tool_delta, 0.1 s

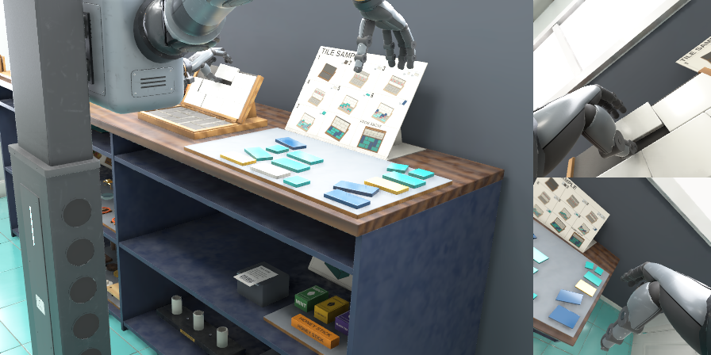R 234 195 1297, 1 100 -1, 77 0 64, 96, tips 17 -13 122, 29 106 123, 6 107 125, -18 107 121. L -139 356 2155, 67 50 55, -37 87 -33, 56, tips 16 -9 124, 27 -81 125, 6 -81 125, -13 -42 57. Base. Camera 528, 1 33 95, 100 -3 0

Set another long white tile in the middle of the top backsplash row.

R500500500t500500500 L507501499500500500502t501501500i500500500m500500500r500501500 B500500500
